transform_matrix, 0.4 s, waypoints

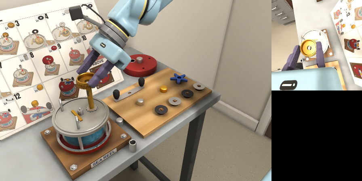R 549 320 179, 8 78 -62, 100 -9 1, 45. Camera 137 515 449, 62 -52 -59, -65 -76 -1
matrix: 0.050 0.996 0.076 0.549 0.618 -0.091 0.781 0.320 0.784 0.008 -0.620 0.179; gripper: 0.045

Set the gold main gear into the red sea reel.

matrix: 0.051 0.996 0.076 0.549 0.618 -0.091 0.781 0.320 0.785 0.007 -0.620 0.169; gripper: 0.035
